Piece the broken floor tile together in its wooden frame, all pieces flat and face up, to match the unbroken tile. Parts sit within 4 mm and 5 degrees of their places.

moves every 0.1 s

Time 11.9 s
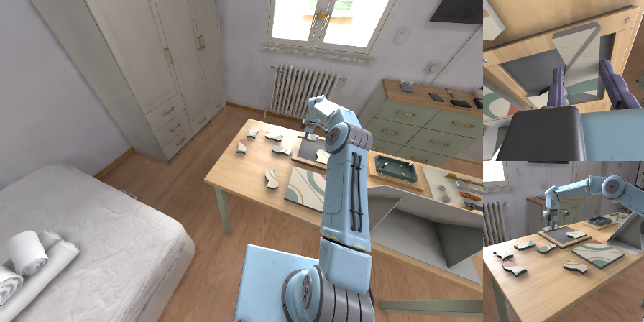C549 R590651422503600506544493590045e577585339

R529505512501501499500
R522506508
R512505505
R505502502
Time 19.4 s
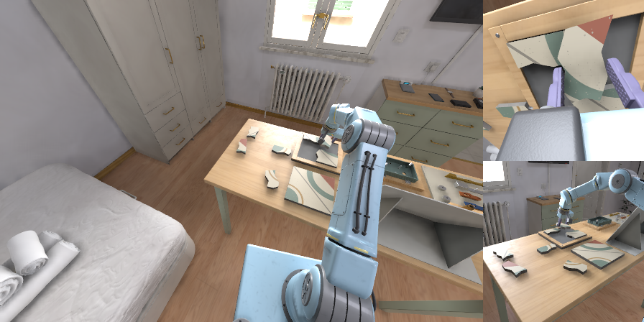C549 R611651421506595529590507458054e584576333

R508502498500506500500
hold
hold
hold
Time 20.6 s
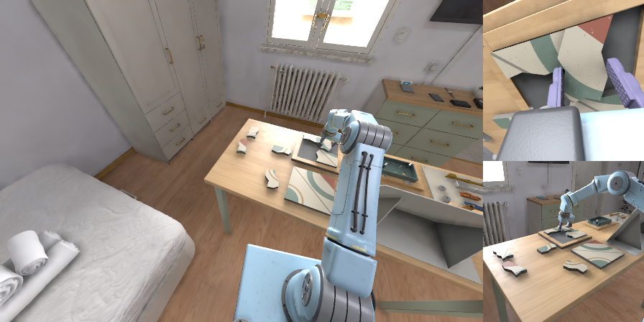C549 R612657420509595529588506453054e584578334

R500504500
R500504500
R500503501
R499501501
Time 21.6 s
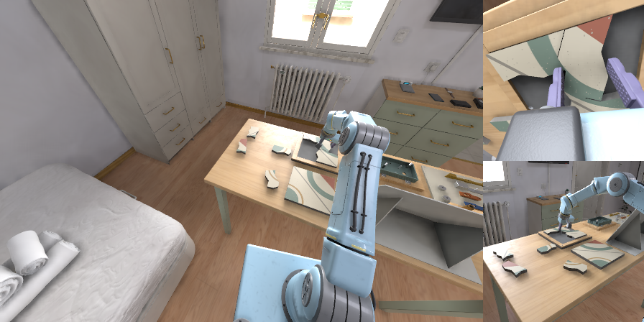C549 R612659421509595529588506453055e584579335

hold
hold
R500499500
R499493500
R498487501500499500506
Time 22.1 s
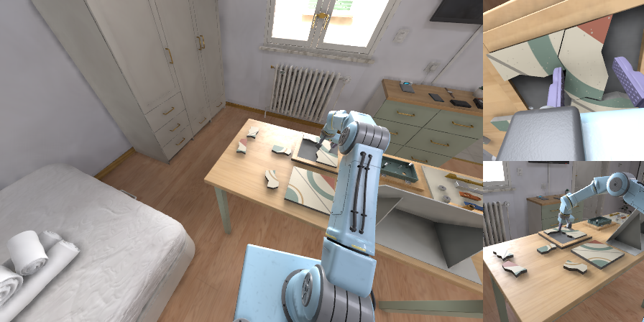C549 R612658421509595529588506453062e584578334

R496483501500496499500
R492482503500492497500
R484484505500485493500
R475488508500477490500
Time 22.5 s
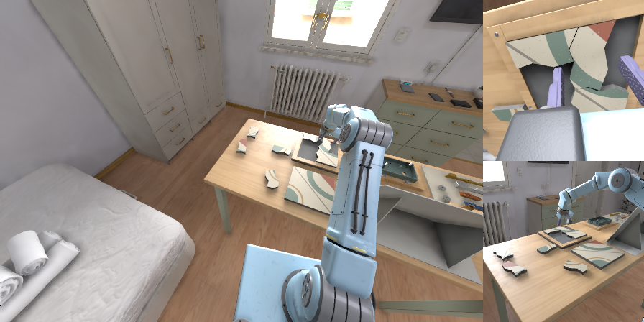C549 R610651422510595530592503462068e581574333

R467494510499471487500
R463497512499468485500
R462498512498467484500
R464499512498467484500
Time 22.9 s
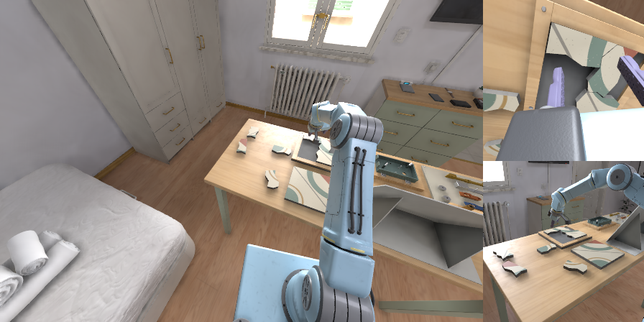C549 R593649427515593534597480512068e573571334

R463499512498467484500
R462500512497468483500
R463500512497469483500
R462501512496468482500
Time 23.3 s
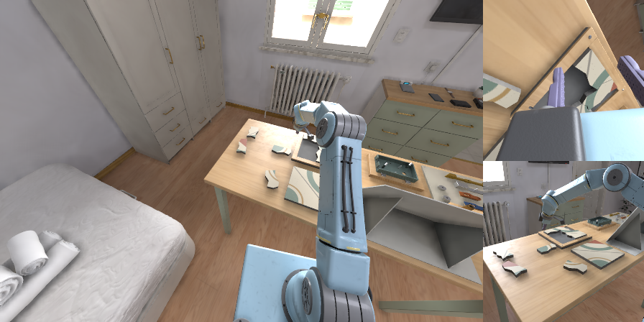C549 R577648432520590539572459556068e564572337

R463500512496468482500
R462500512495469481500
R462499512495469481500
R463499512495469481500
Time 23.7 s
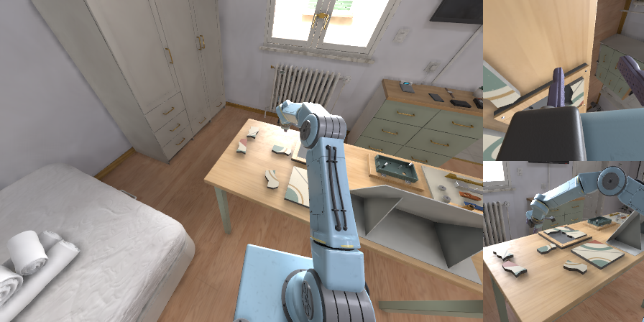C549 R561648437525586544524451584068e554575339

R463499512494469480500
R462500512494470480500
R462499512493470479500
R463501512493471479500
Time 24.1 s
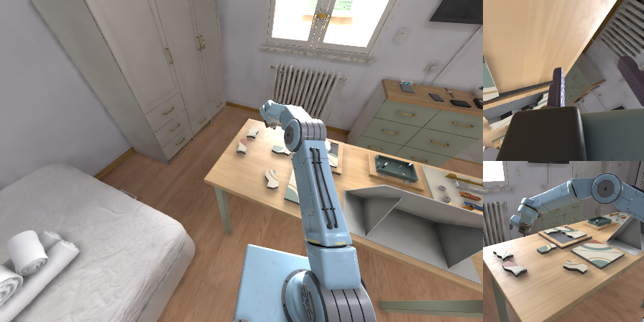C549 R544648443530583548469461587068e543581342

R463505512493472479500
R463509511492472478500
R467512510493475480500
R472513509494478483500
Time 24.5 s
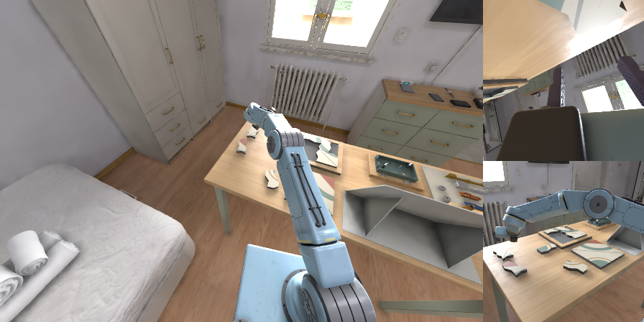C549 R528651447534578552428487568068e531592344

R481511507495485488500
R488508504497491493500
R494505502499496497500
R498502501500499499500
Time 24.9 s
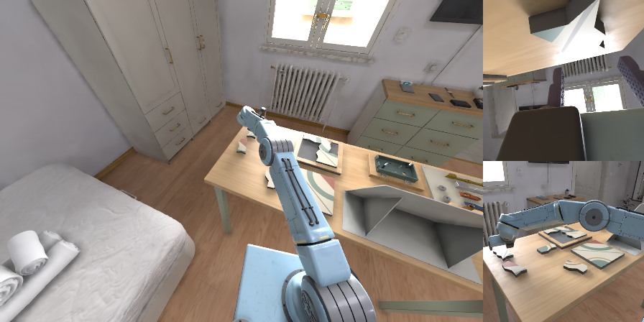C549 R522655449536576554417500556068e527600345

hold
R500499500500500500500
hold
R501502500
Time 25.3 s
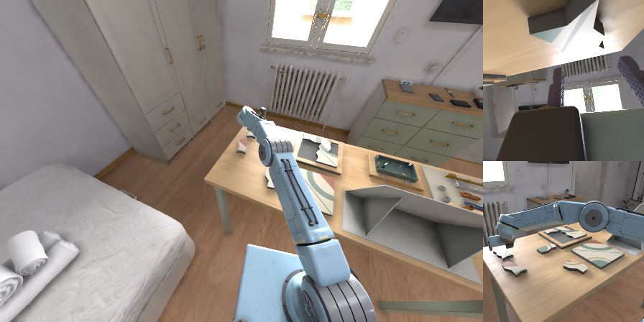C549 R522655450536576554417500556068e526600345

R502511500
R504520499
R503519499
R501513500500500500460
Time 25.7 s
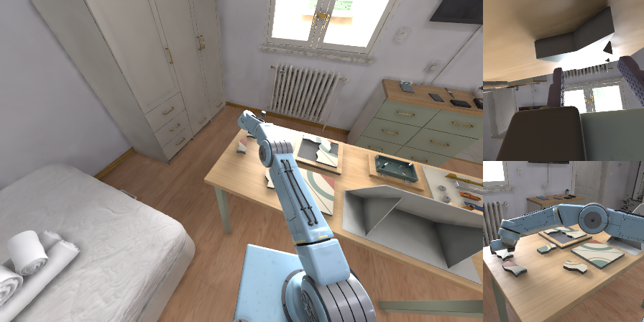C549 R523661449536576554417500556068e527602346

R498507501500499500460
R498503501500499500460
R499500501500500500460
R499500500500500500490
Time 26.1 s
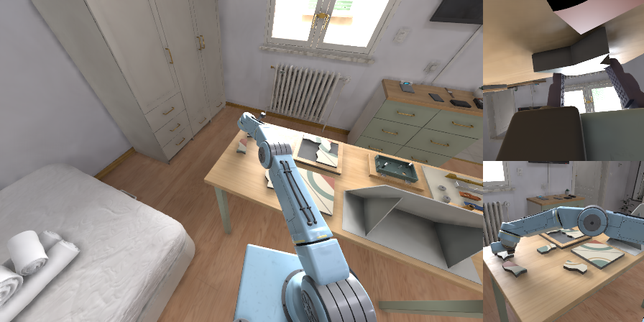C549 R523663450536576554417500555053e527604346

R499500500500500500490
R500500500500500500490
hold
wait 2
R500492500
